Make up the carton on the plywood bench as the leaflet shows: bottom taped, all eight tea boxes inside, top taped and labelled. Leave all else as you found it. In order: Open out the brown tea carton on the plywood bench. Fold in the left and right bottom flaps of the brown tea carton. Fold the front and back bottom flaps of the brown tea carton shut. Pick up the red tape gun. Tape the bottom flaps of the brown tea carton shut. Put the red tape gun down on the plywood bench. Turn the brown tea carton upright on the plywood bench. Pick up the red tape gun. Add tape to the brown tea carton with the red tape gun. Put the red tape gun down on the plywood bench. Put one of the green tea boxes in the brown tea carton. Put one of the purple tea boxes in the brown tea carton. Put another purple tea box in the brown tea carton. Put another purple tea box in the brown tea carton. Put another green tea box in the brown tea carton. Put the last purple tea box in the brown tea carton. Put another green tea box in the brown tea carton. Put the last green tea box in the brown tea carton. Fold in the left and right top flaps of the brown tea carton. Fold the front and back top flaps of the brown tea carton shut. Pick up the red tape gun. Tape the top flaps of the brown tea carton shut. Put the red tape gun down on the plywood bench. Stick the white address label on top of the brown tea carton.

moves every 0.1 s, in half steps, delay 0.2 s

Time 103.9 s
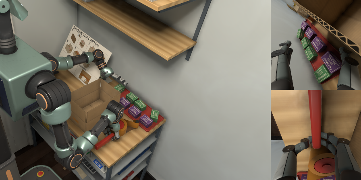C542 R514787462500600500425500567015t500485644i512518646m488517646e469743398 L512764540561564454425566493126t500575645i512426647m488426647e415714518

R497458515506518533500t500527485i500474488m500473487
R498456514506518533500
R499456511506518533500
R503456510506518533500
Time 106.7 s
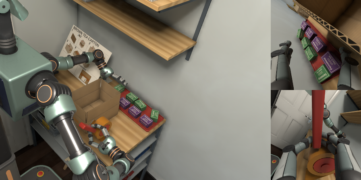C542 R486746437427492567555434551015t500485643i512518646m488517646e496697349 L512764540561564453425566493126t500575645i512426647m488426647e415714518

R394498490505500491500
R398498507504500489500
R402500525503500488500
R404504543502498486500
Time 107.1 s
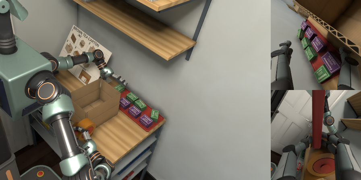C542 R464746432428489569555430546015t500485643i512518646m488517646e489693343 L512764540561564453425566493126t500575645i512426647m488426647e415714518

R408504558500498484500
R419504568502500483500
R431506571502500483500
R454506552500500487500
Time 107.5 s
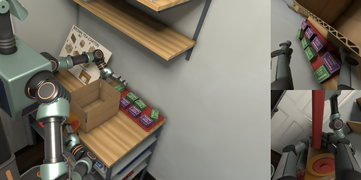C542 R444747440427494569549425545015t500485643i512518646m488517646e467703340 L512764540561564454425566493126t500575645i512426647m488426647e415714518

R478502528
R493500508499498496500
hold
hold
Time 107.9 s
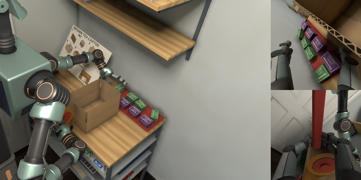C542 R434748451428500569543422545015t500485643i512518646m488517646e445713346 L512764540561564453426566493126t500575645i512426647m488426647e415714518

R497498500503500497500
hold
hold
hold
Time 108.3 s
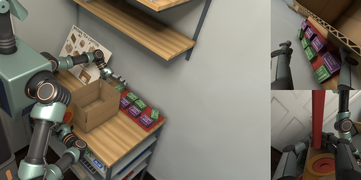C542 R434749451427500568542422546015t500485643i512518646m488516646e446714346 L512764540561564454425566493126t500575645i512426647m488426647e415714518

hold
R511508504513498494500
R520520509524498488500
R517518512527498483500
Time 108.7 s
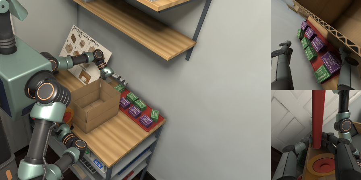C542 R434749451427500568542421545015t500485643i512518646m488516646e445714346 L512764540561564453425566493126t500575645i512426647m488426647e415714518

R512512511527500479500
R503504507527502476500
R500498503527502476500t500527486i500473487
R500496503525502477500m500477489
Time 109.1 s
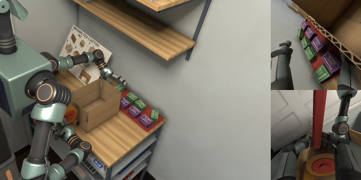C542 R438753453426496567531409529015t500484644i512518646m488516646e446720351 L512765540561564454425566493126t500575645i512426647m488426647e415714518

R500498503524502478500t500529485m500479490 L496498495500500500500
R500502503517502483500
R500504503510500490500t500531484m500482491 Lt500503499
R500508503508500491500
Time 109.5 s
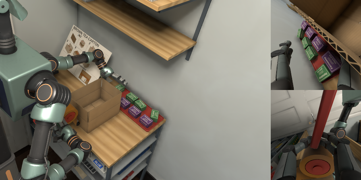C542 R438753453426496567520403515016t500482645i512519646m488512645e446720352 L512764540561564454426567494126t500573646i512426647m488426647e415714518

R500510503509502492500
R500512503 Lt500504499
R501510504 Lt500505498
R501504504
